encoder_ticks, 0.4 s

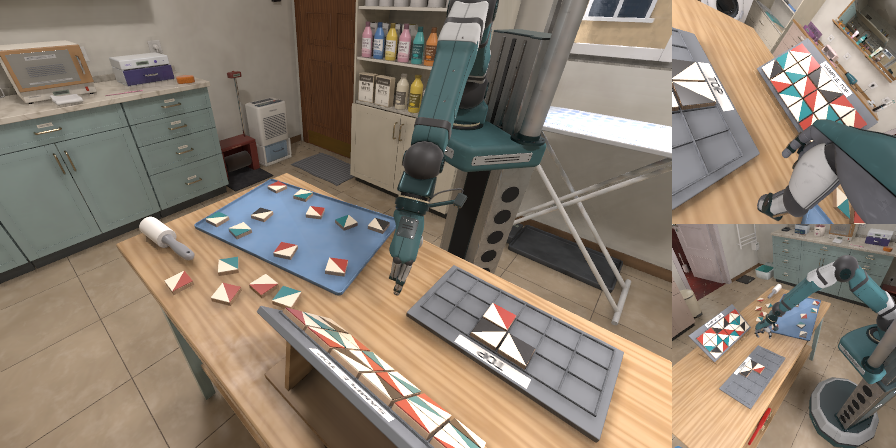R joints -55 45 93 9 -3, 411 525 75, -2 -7 -100, 54 84 -7, 40, tips 15 9 124, 15 84 125, 6 43 74. Torso joints 630. Base. Camera 615 986 554, -12 -81 -58, -99 15 -1
1422,2559,3102,2156,2015,40,15,9,124,15,84,125,6,43,74,630,0,0,2048

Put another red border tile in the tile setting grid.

1516,2535,3168,2059,1774,40,15,9,124,15,85,125,6,43,74,630,0,0,2048
